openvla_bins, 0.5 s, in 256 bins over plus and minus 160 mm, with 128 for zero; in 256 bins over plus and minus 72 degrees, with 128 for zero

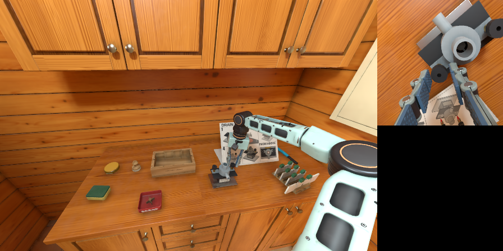R 256 213 726, 0 88 48, -96 -13 24, 33. Base. Camera 662, 0 -88 -48

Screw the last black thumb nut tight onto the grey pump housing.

128 128 128 128 125 127 0 128 128 128
